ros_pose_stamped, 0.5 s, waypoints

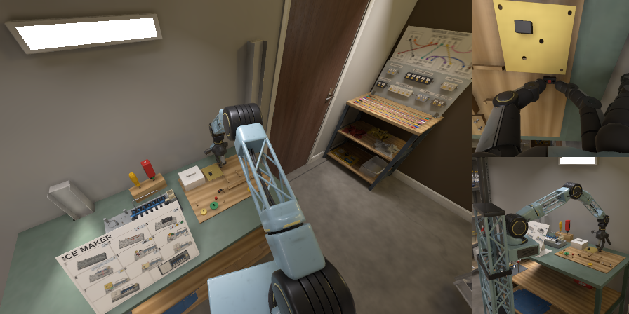R 898 80 47, 0 0 -100, 95 31 0, 16, tips 0 -21 176, 30 125 156, 0 19 178, -30 127 155. Base. Camera 20 183 928, 71 -17 -69, -24 -97 0
pose: {position: {x: 0.8979, y: 0.0804, z: 0.0466}, orientation: {x: -0.587, y: -0.810, z: -0.001, w: 0.002}}
gripper: {position: 0.0161}
thumb: {thumb_x: 0.0000, thumb_y: -0.0205, thumb_z: 0.1759}
index: {index_x: 0.0303, index_y: 0.1251, index_z: 0.1563}
middle: {middle_x: 0.0000, middle_y: 0.0189, middle_z: 0.1781}
ring: {ring_x: -0.0303, ring_y: 0.1271, ring_z: 0.1547}
base: {forward: 0.0000, left: 0.0000, turn_left: 0.000}

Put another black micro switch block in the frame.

pose: {position: {x: 0.8983, y: 0.0815, z: 0.0414}, orientation: {x: -0.587, y: -0.810, z: -0.001, w: 0.001}}
gripper: {position: 0.0093}
thumb: {thumb_x: 0.0000, thumb_y: -0.0125, thumb_z: 0.1759}
middle: {middle_x: 0.0000, middle_y: 0.0148, middle_z: 0.1791}
ring: {ring_x: -0.0303, ring_y: 0.1278, ring_z: 0.1539}
base: {forward: 0.0002, left: 0.0000, turn_left: 0.000}
